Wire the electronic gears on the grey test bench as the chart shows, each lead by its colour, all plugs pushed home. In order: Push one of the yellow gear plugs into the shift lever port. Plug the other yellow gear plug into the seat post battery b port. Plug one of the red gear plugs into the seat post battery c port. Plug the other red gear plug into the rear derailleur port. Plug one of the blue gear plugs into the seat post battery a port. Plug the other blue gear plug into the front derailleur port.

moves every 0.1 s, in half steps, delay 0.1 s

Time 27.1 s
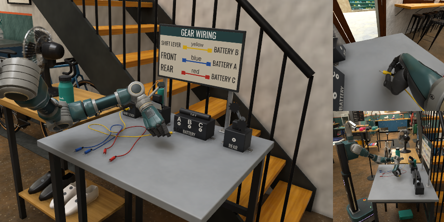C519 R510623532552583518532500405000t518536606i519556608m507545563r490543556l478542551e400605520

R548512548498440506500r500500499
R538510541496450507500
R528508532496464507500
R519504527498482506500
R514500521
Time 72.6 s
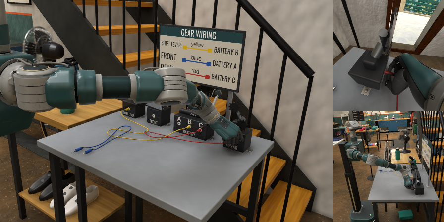C519 R571626524529589536579499438000t516537605i518557608m507545563r490543556l478541551e504553454

R497496497502494499500t504512493i503487492
R495498494t503511494i503488493
R495498494500496500500
Rt502510495i502489494
Rt501506497i501493496
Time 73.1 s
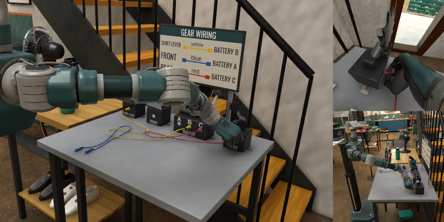C519 R571626524527589537581500442000t517537606i518556608m507545563r490543556l478541551e505552451

Rt501503498i501496498m500500499l500501500
hold
Ri501497498
R495498496t500502500i500499500m500500501l500499500
R494498494t499500500i500501500m500500501
R494498494t499499500i499501500
R492498491t499498500i499502500
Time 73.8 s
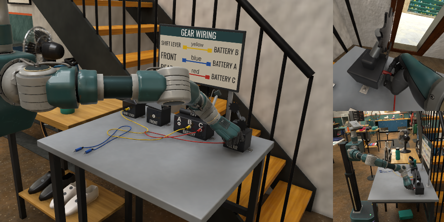C519 R571626523527589537581500442001t518535606i519557608m507545563r490543556l477541551e505552450

R489494488t500498500i500503500
R484488483501502498500t500496501i500504500
R477478480508514494500t500497500r500500501l501500501
R464472481514528488500t500499500m500499505r500499502l501500503
R439470481515544486500m500500506r500498506l501499503
